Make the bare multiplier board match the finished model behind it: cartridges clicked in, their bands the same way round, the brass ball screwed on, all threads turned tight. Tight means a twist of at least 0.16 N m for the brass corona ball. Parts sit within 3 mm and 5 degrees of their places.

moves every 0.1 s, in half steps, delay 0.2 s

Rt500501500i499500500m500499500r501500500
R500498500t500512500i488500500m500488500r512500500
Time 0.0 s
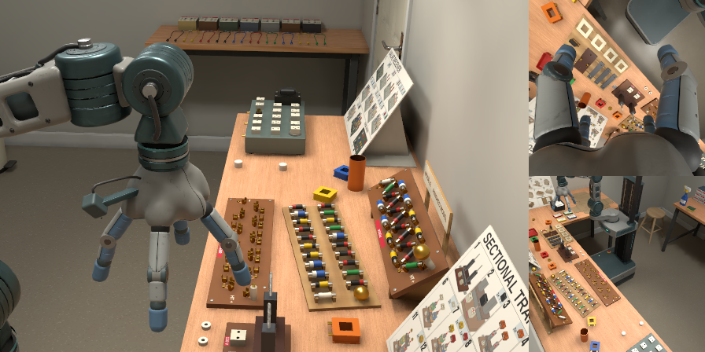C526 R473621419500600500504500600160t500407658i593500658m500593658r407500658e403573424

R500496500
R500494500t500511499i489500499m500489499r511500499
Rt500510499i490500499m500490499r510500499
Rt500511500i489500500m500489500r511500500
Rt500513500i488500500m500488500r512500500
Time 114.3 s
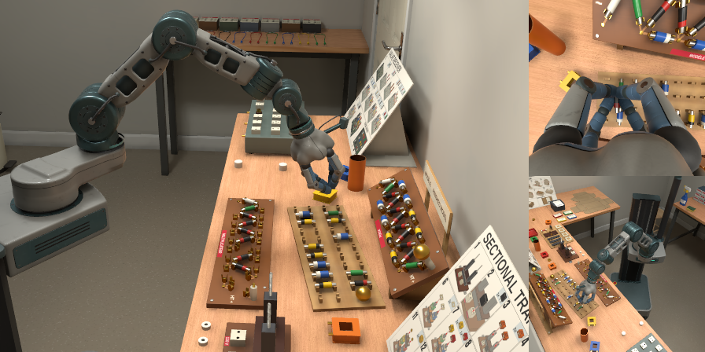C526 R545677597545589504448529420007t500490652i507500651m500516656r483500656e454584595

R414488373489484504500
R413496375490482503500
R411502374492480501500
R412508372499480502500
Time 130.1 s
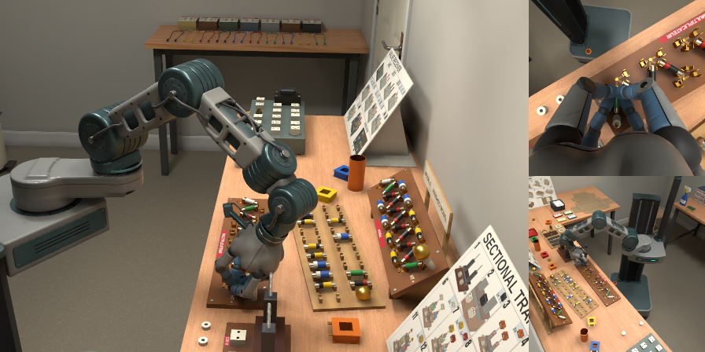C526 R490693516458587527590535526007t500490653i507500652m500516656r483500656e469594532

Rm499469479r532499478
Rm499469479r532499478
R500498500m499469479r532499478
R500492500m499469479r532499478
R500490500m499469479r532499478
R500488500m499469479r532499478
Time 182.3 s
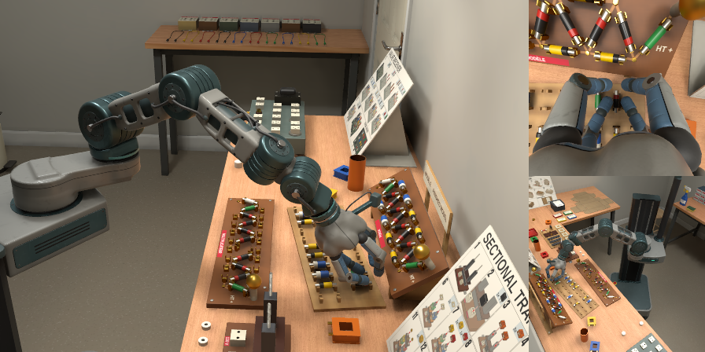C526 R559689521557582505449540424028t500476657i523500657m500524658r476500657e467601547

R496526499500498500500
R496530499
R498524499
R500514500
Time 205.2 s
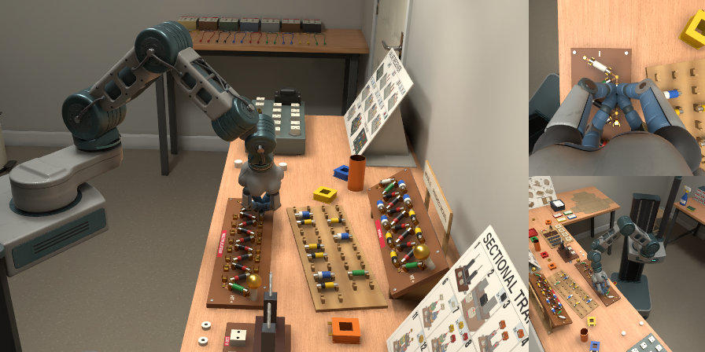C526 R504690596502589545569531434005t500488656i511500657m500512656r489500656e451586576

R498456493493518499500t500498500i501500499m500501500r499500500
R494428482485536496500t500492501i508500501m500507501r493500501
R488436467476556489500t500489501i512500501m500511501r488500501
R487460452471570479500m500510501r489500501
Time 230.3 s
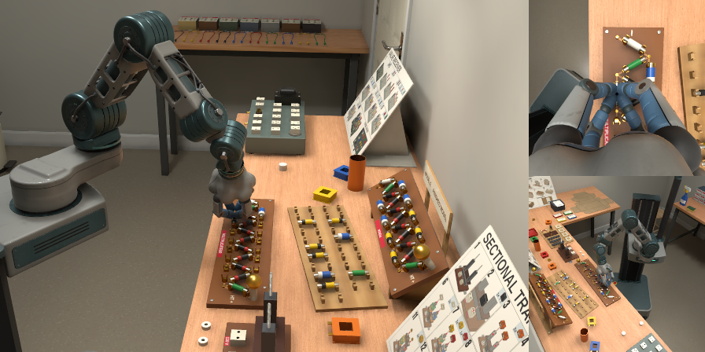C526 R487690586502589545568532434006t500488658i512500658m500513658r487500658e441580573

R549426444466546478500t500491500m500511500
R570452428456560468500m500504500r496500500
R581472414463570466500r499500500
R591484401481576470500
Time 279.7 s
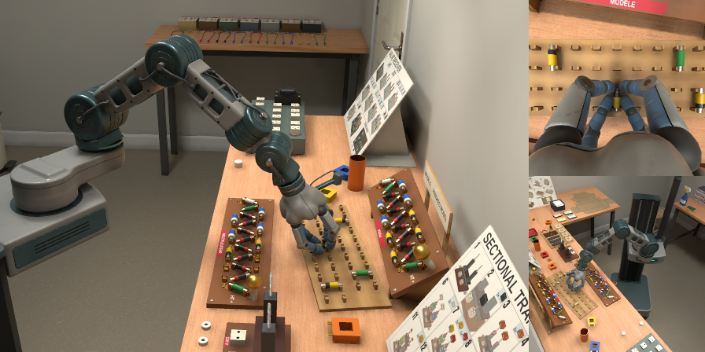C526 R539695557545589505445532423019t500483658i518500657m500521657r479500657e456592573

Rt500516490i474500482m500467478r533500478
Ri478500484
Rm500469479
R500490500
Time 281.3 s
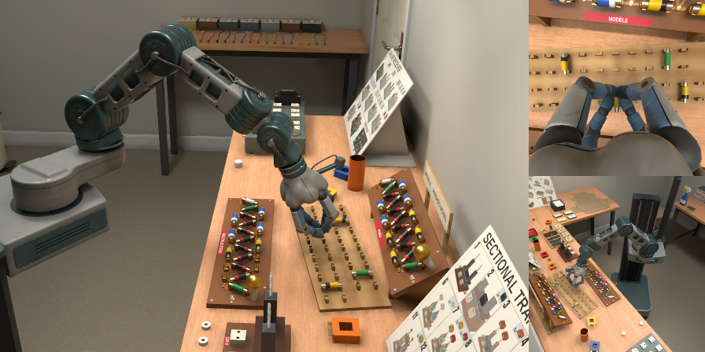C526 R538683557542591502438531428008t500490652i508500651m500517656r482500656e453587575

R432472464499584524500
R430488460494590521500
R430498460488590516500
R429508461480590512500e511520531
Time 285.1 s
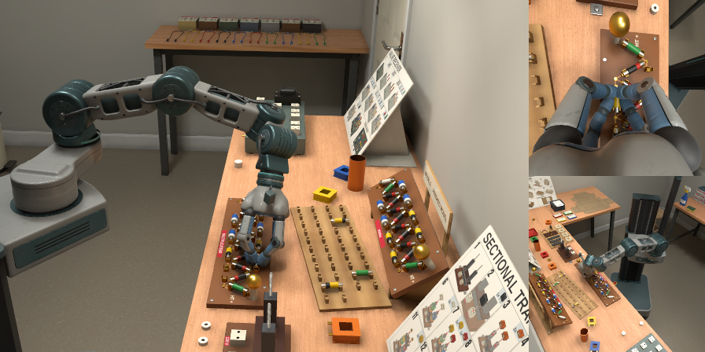C526 R501693536484586451428524565008t500490652i508500651m500517656r482500656e454616593

hold
R500504500t500507496i489500493m500483491r517500491
R500500500t500500499i500500499m500500501r499500500e502508501
Rt500498500i502500500m500502500r498500500
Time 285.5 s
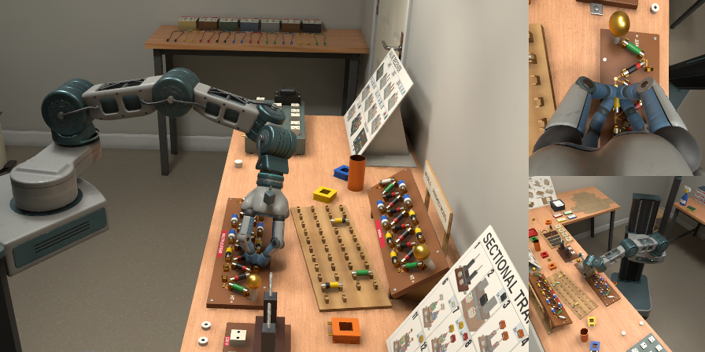C526 R501693536484586451428524565008t500490652i508500651m500517656r482500656e454617593

R500500500t500496500i504500500m500504499r496500499
R499494504503500492500t500497500i503500500r497500499
R497484508505500484500
R495476506505500478500t500499500m500502500e442528500
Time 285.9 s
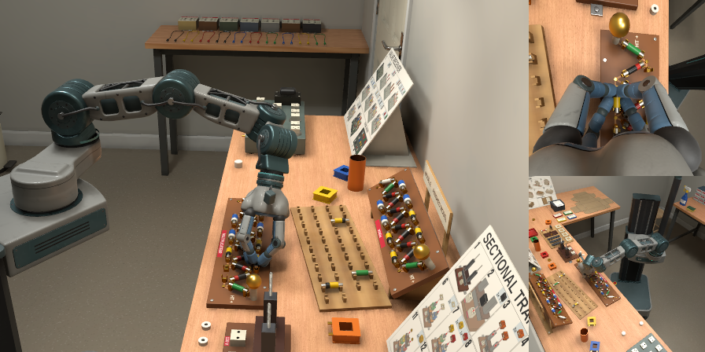C526 R501693536485586451428524565016t500486653i511500652m500521656r479500656e454618593

R496478505506500479500m500501500
R498490503504500488500t500495503i507500503m500502501r499500501e467524497
Rt500492503i510500504m500502501r498500501
Rt500492504i510500505r498500502
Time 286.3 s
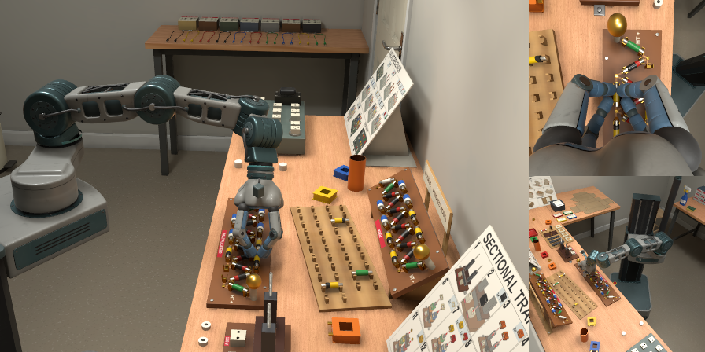C526 R501688538497589455432531566019t500485653i513500652m500523656r477500656e443621593

Rt500500502i501500503m500497501r503500501
Rt500508502i493500502m500490501r510500501
Rt500510501i490500501r511500500
Rt500502500i499500500m500495500r505500500
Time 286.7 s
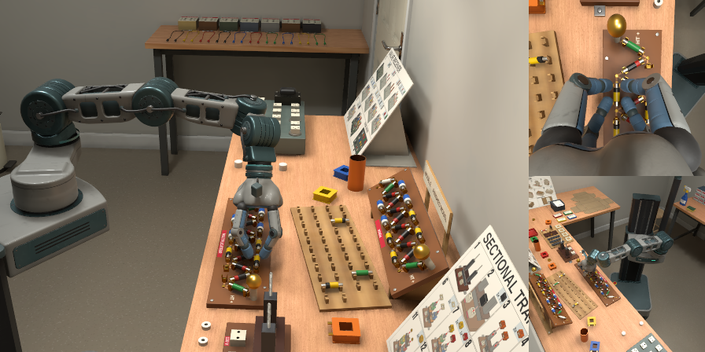C526 R501689538498589455432532566025t500479657i521500657m500523657r477500657e442622593

Rt500507497i490500495m500490495r511500495
Rt500503500i497500500m500496500r504500500
Rt500508496i488500494m500489494r511500494
Rt500509495i486500493m500487493r513500493
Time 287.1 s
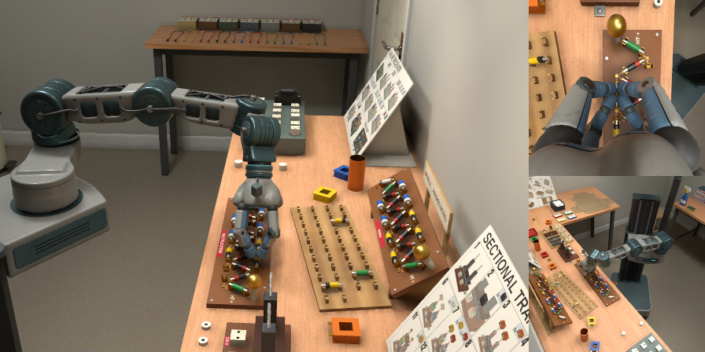C526 R501689538498589455432532566007t500487656i512500656m500513656r488500656e442622593

Rt500500501i500500501m500500501r500500501
Rt500501500i499500500m500499500r501500500
hold
Ri496500498m500496498r504500498
Rt500501500i499500500m500499500r502500500
R500504500t500502499i497500498m500497498r503500498
R501510498
R501516498i496500498m500496498r504500498
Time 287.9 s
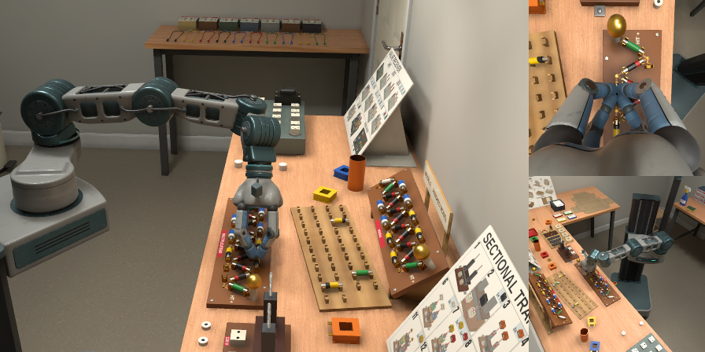C526 R501689538498589455432532566006t500488657i512500657m500512657r488500657e442622593

R500520497r503500499e498532499
R500524497e501538498
R500528497e498532499
R500524497m500497499
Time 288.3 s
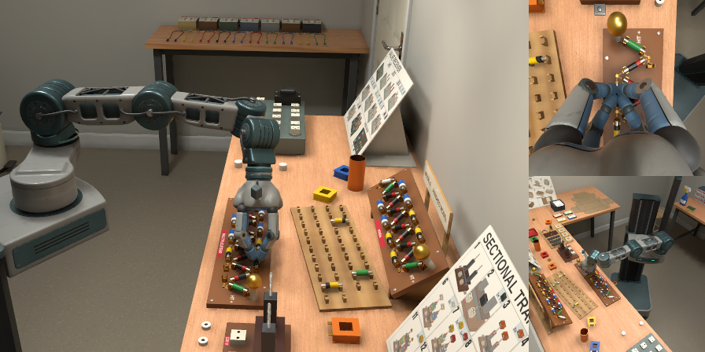C526 R501690538498589455432532566005t500488657i511500656m500512656r489500656e442625593

hold
hold
R500508497e501512498
R501490496502496501500i497500499e505508497
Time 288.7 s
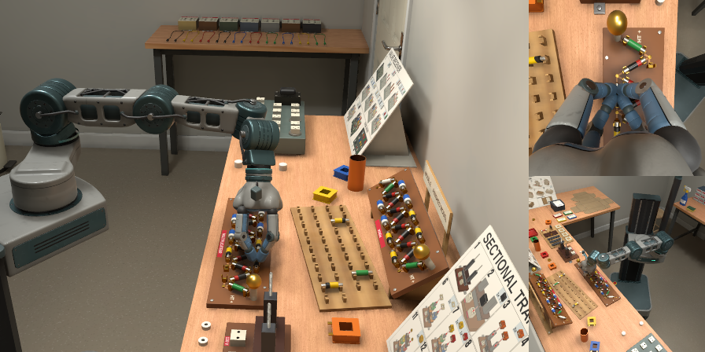C526 R501691538499589455432532566005t500488657i511500656m500512656r489500656e443627593

R509456492505486504500t500499500i501500500m500501500r499500500
R521424489509468505500t500492501i508500501m500507501r492500501
R547430479515444507500t500488501i513500501m500512501r487500501
R567452466518426506500m500511501
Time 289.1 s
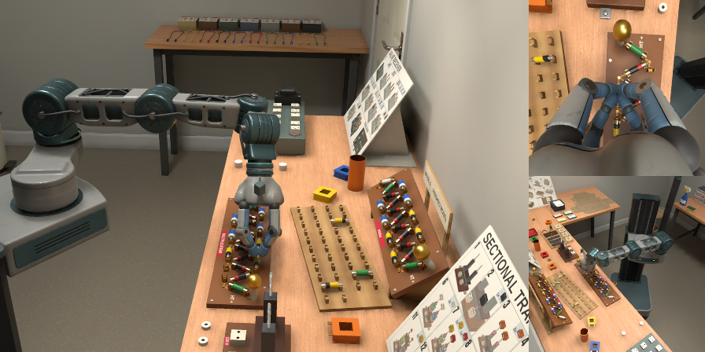C526 R502684537500590457427529562007t500487657i512500657m500513657r488500657e444626592

R575474463515422504500t500494500
R570486466513424500500
R558496475510430497500e502522443
R550500476507438495500e493514444
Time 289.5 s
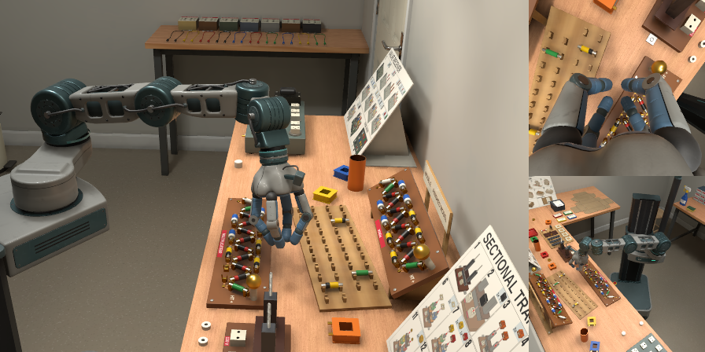C526 R517676531514595471404520519029t500476658i524500658m500524658r476500658e446619584

R546502478503442492500e498496445
R547506479503442490500e504492440
R555514475503436487500
R561526472500430484500
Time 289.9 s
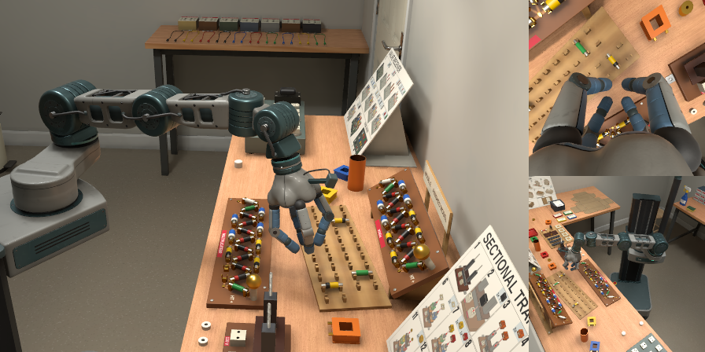C526 R528675526527595484406522476030t500476658i524500658m500525658r476500658e447620573

R557546473498432483500
R549556480496440482500
R528552487497456485500
R512540494499474489500
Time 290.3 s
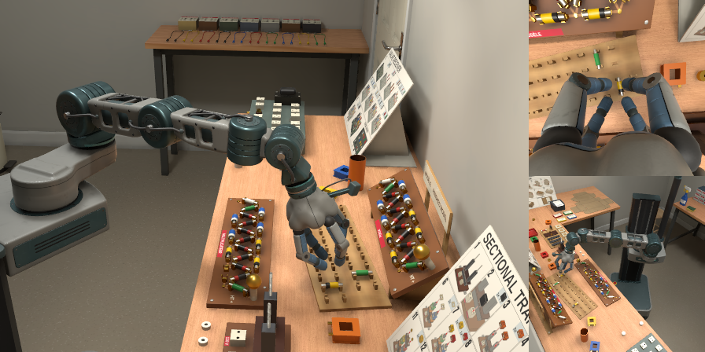C526 R540682521540592498430529434030t500476658i524500658m500525658r476500658e453622559

R503522500499488494500
hold
hold
R500502500
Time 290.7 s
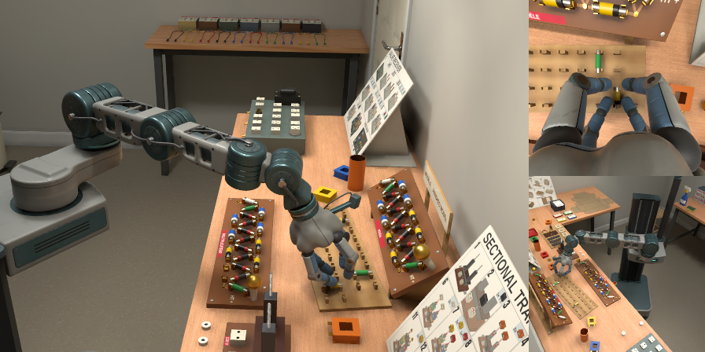C526 R543689519545589504445531423030t500476658i525500658m500525658r476500658e454627554

hold
hold
R501514498e501514496
R502526497500502500500e502522497
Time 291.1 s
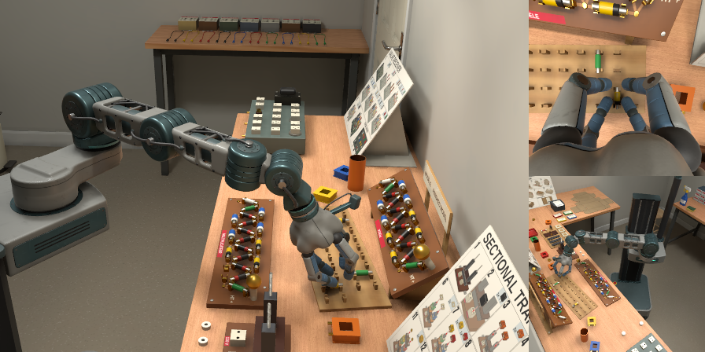C526 R543689519545589504445532423030t500476658i525500658m500525658r476500658e454627553

R501530498
R500524500
R500514500
hold
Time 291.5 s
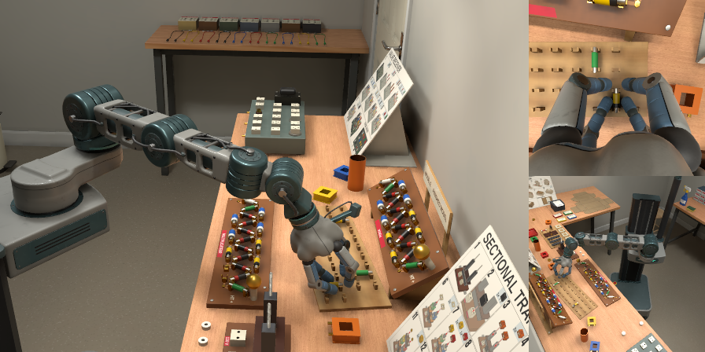C526 R543694519545589504444532424030t500476658i525500658m500525658r476500658e455630553

R500506500
Rt500505500i494500500m500496501r504500501
hold
Rt500505500m500496501r504500501
Rt500505500i495500500m500501500r498500500
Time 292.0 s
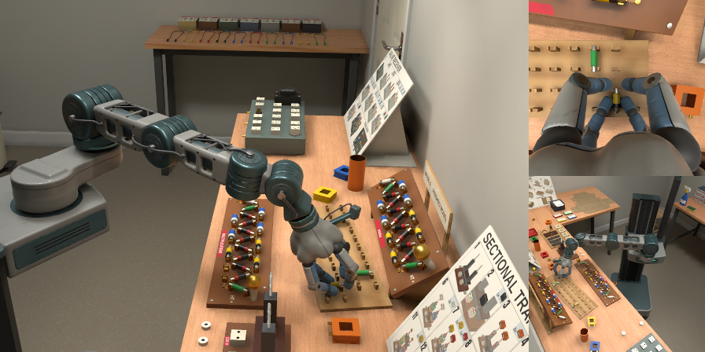C526 R543695519545589504444532423027t500476658i524500658m500523657r478500657e455631554

Rt500505497i491500495m500491495r509500495
Rt500512493i480500488m500479488r521500488
Rt500518488i471500480m500468480r532500480
Rt500517489i474500481m500466477r534500477
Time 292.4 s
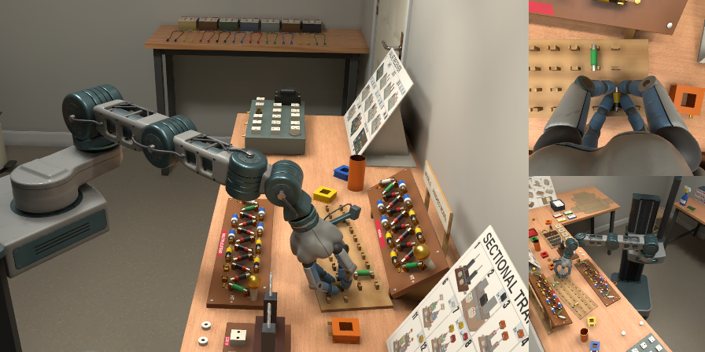C526 R543695519545589504444532423018t500483657i516500657m500520657r480500657e455631554

R500500500t500514491i478500484m500467478
R500490500m500468478
R500480500t500513492
R500468500
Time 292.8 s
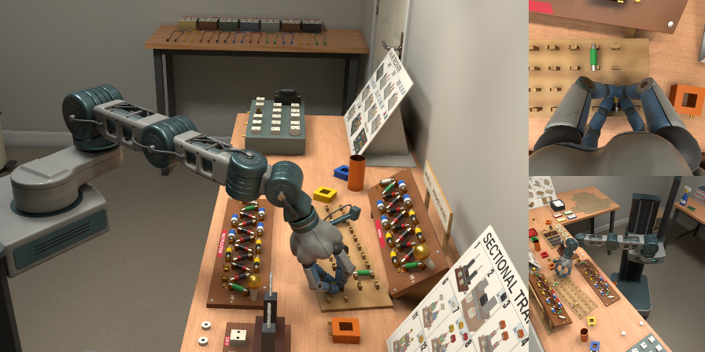C526 R543695519545589504444532424008t500490652i507500652m500517656r482500656e455631553

R499466502
R500476500
hold
hold
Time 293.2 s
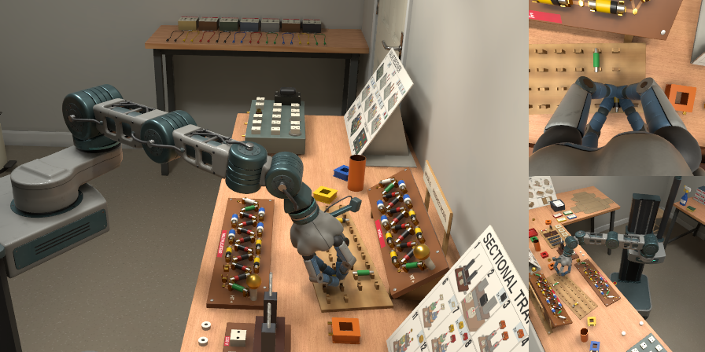C526 R543689519545589504444532424008t500490652i507500651m500517656r482500656e454627553

hold
R497482500500496500500
R490462503499490502500e499478492
R461438507498472503500e486462482
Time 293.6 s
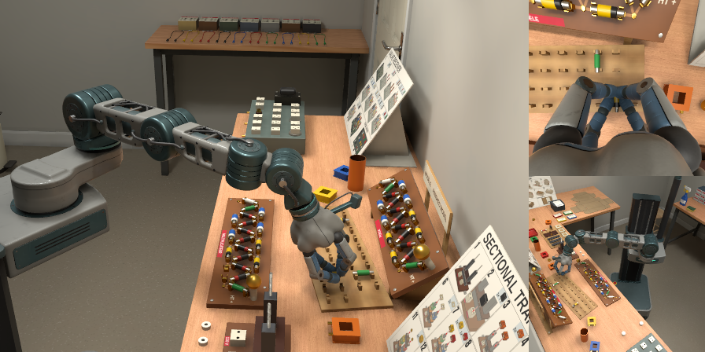C526 R543688519545589504444532424008t500490652i507500651m500517656r482500656e455627553

R428428514496450505500e469448475
R391442518495430503500e454446468
R367466523495414503500
R359488524497406500500e449450468
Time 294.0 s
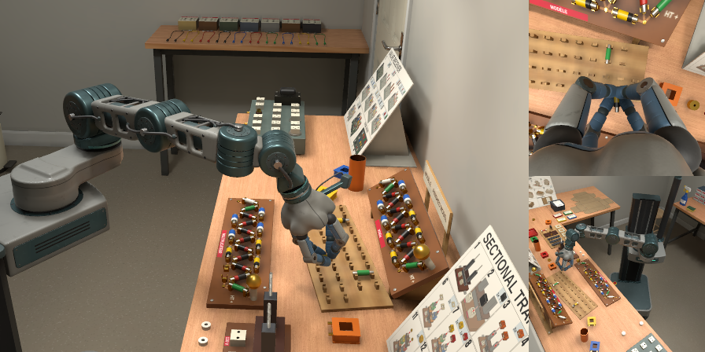C526 R535677521542590511460529413008t500490652i507500651m500517656r482500656e451619550

R363502525501408496500e453450473
R373518525506416492500e456466475
R387532523507426491500e463482479
R407558518507436488500e469506481
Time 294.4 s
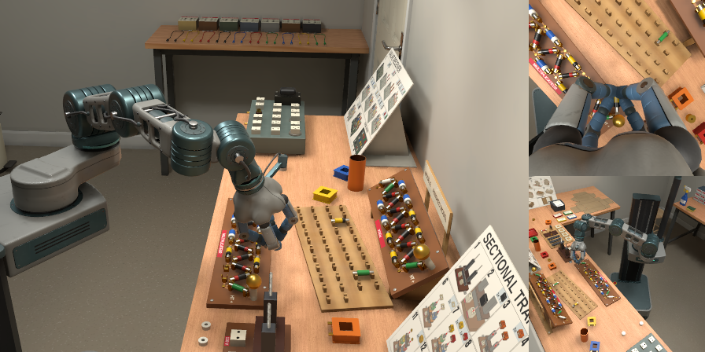C526 R507673526530591530520525405008t500490652i507500651m500517656r482500656e439610545

R426578516507446488500e478528483
R457568509506462492500e492530484
R482550504504478495500e501524488
R496530502e502512497
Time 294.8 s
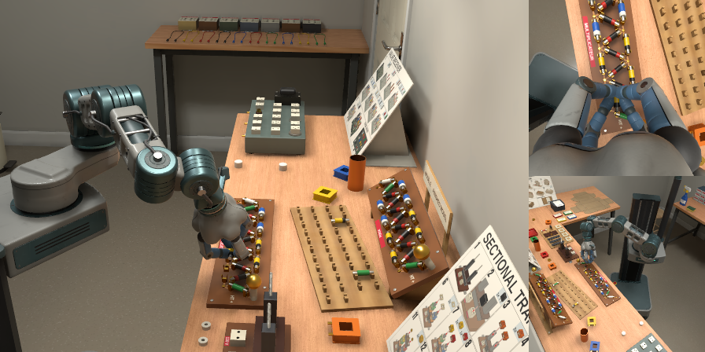C526 R486684531520587546564524427008t500490652i507500651m500517656r482500656e431611542

R499518502e500504503
Re502498501
hold
hold
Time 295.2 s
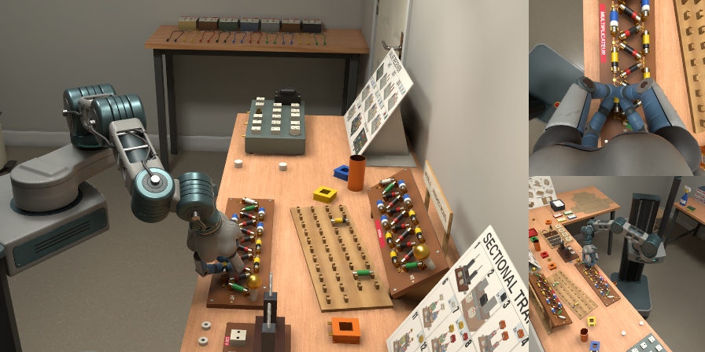C526 R484691531517585549571524434008t500490652i507500651m500517656r482500656e431614540

Rm499468479
Rm499468479
R498504499500498500500m499468479
R498506499e504492498
R500506500
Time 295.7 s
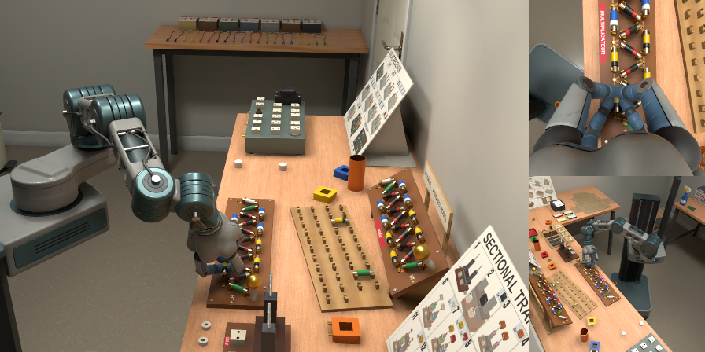C526 R484691531517585549571524434008t500490652i507500651m500517656r482500656e431614541

R500506500
R499510502m499468478r533499477
R500510500m499468478r533499477
Rm499468478r533499477
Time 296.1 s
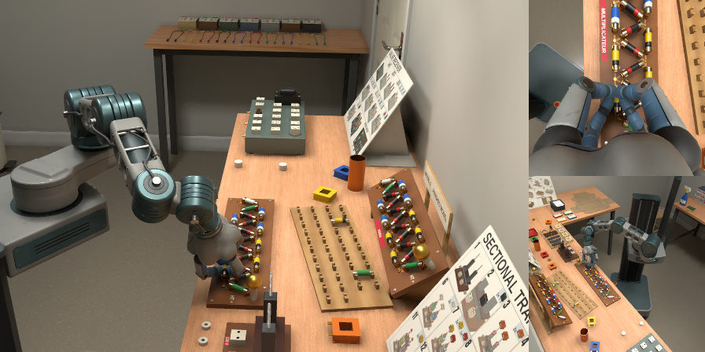C526 R484693531517585549572524434008t500490652i507500651m500517656r482500656e432613540

Rm499468479r533499478
Rm499468479r533499478
Rm499468479r533499478
Rt500510494i484500489m499475485r526499484
R499502502t500503498i494500497m500491496r509500496
R499500502t500499500i501500500m500501500r499500500
Rt500497500i503500500m500503500r497500500
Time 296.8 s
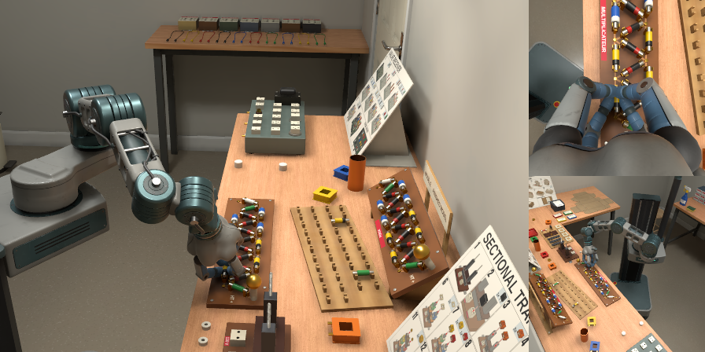C526 R484693531517586549572523434009t500490652i507500651m500517656r482500656e432614541

R500500500500500503500t500496500i504500500m500504500r496500500
R501492498497498510500
R502484497494498518500i502500500
R504478498494498521500m500501499
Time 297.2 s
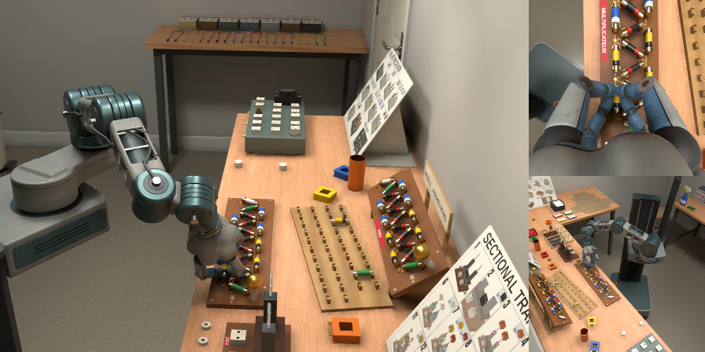C526 R484693531516586549572524434016t500486653i511500652m500521657r479500657e432613541

R504478498494498521500t500497502i505500502m500501500
Rt500494503i509500503m500502500r498500500
R501496498499500504500t500493503i510500504m500502501
Rt500494503i508500504m500502501
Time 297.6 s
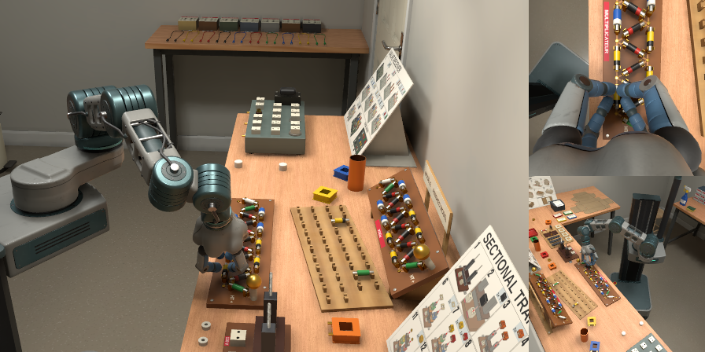C526 R484689531504589545569531434020t500484653i513500652m500523656r477500657e438609541

Rt500502502i500500503m500496501r505500501
Rt500509501i492500501m500489500r511500500
Rt500511500i489500500m500488500r511500500
Rt500503498i496500498m500495498r504500498
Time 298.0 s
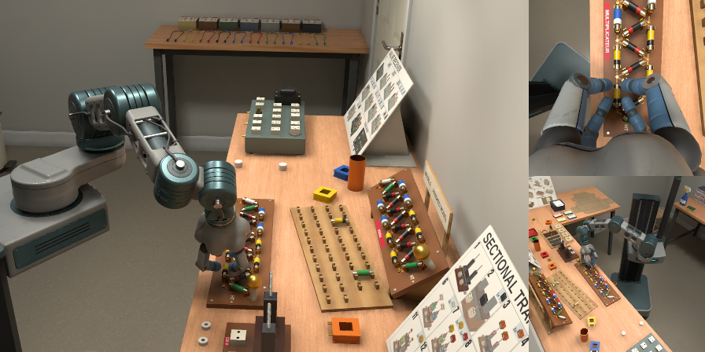C526 R484688530502589545568532434028t500477657i522500657m500524657r476500657e439608541

Rt500510495i485500492m500485492r515500492
Rt500503499i496500498m500495498r505500498
Rt500511495i484500492m500483491r516500492
Rt500505498i492500497m500492496r508500497
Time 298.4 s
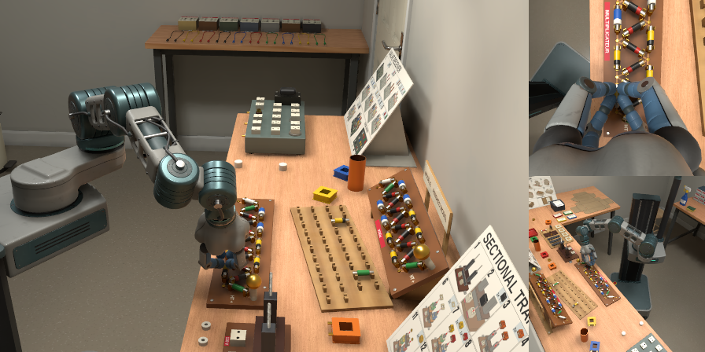C526 R484688530502589545568532434007t500487656i512500655m500513656r487500655e439608541

Rt500500501i499500500m500499500r500500501
hold
Rt500501500
Rt500501500i501500501m500501500r500500501
Rt500502499i498500499m500498499r503500499
Rt500501500i501500500m500499500r501500500
Rt500503499i497500499m500497499r503500498
Rm500497499
Rr503500498
R499506502t500501500i501500500m500499500r501500500
R499512502t500503499i498500499m500497499r503500499
R502514501
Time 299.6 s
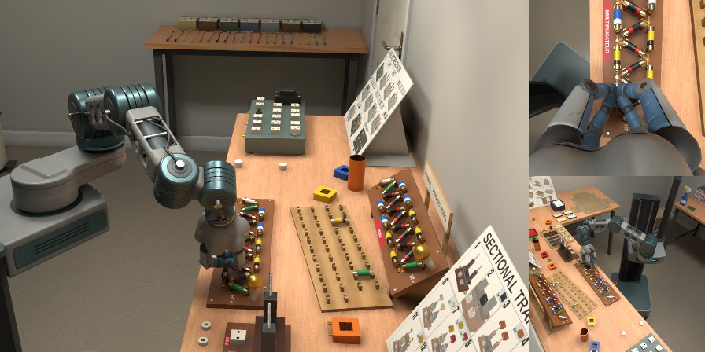C526 R484688530502589545568532434004t500489657i512500656m500512656r488500656e439608541

R500518503i497500499
R500524503
R500524503
R500522503r504500499
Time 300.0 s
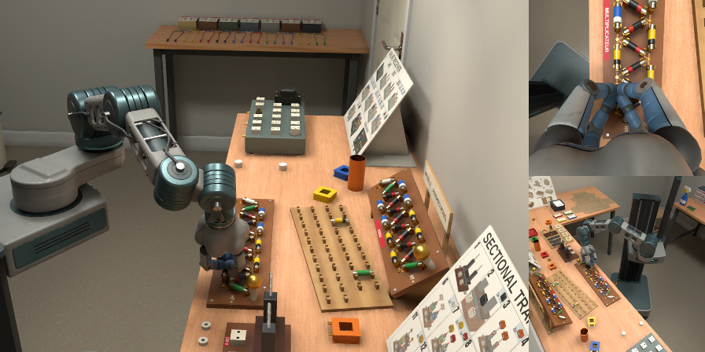C526 R484690530502589545568532434004t500489657i512500656m500511656r488500657e438610541

hold
Rr504500499
hold
R500518503
R500504503t500496500i503500500m500504501r498500500
R500480503500504503500t500485501i514500501m500515502r486500501
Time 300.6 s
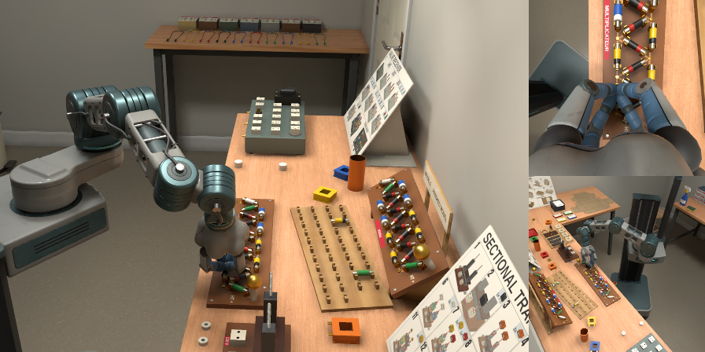C526 R484691530502590544569531434004t500489657i512500657m500511656r488500657e438611542

R502434504492518504500t500478500i521500501m500522502r479500501
R502390504482538506500t500481500i519500501m500519501r480500501
R504380508473562509500i512500500m500512500r488500500
R513388513468580508500
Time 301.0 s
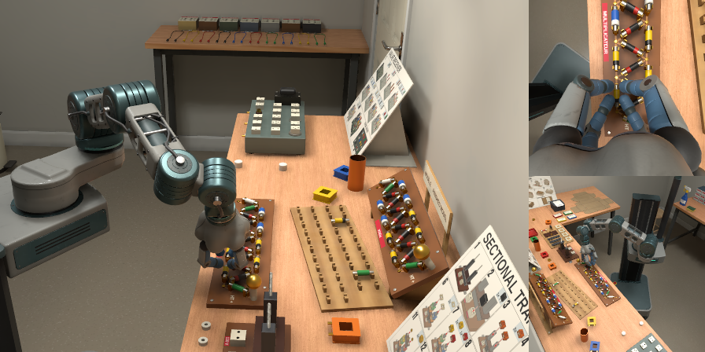C526 R484685531503590543564531430027t500476658i522500657m500523658r478500657e437605544

R529402521469586501500
R544424525471582495500e455436602
R556464529478570493500e480450586
R557500527482556491500e500472564
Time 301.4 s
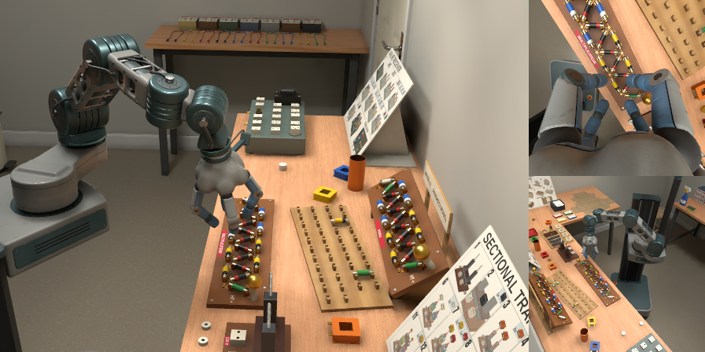C526 R488661533516597517516515402050t500465658i534500657m500534658r466500658e425588563

R544524519488538493500e509490540
R523528510492522494500e508500519
R510522503495510496500e501506508
hold
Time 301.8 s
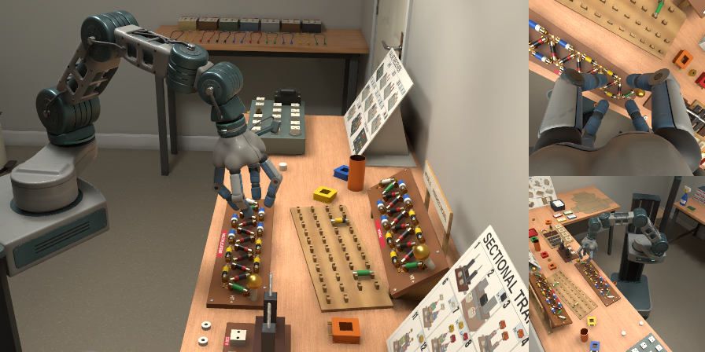C526 R499658537524597497475503403050t500465658i534500657m500534658r466500657e423581577

hold
hold
hold
hold
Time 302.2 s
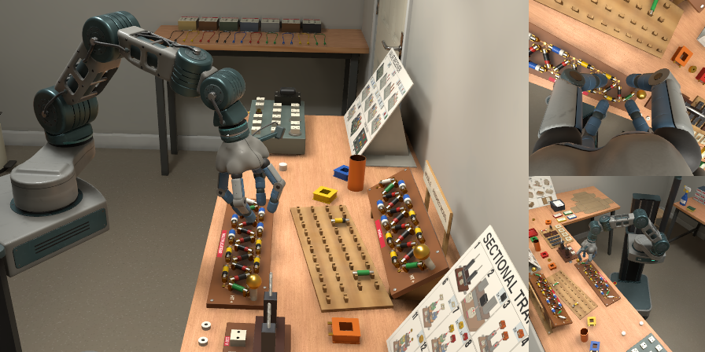C526 R500661538525597493470501405050t500465658i534500657m500534658r466500657e423581578

hold
hold
hold
hold
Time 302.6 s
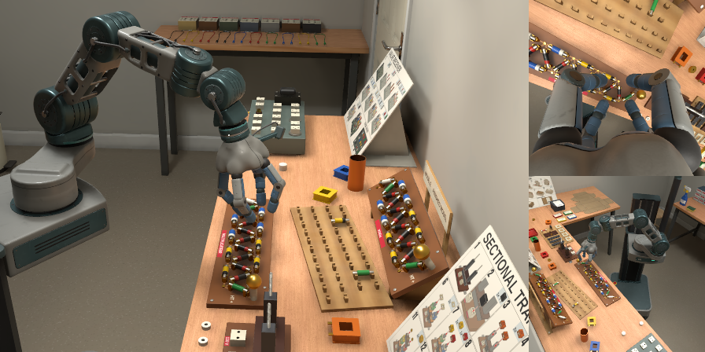C526 R500661538525597493470501405050t500465658i534500657m500534658r466500658e423581578

hold
hold
hold
hold
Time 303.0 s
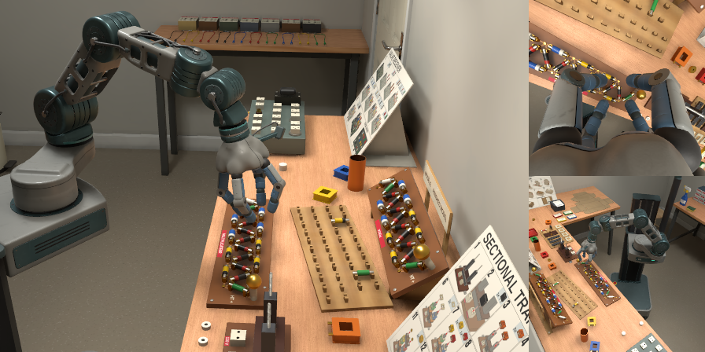C526 R500661538525597493470501405050t500465658i534500657m500534658r466500657e423581578

done
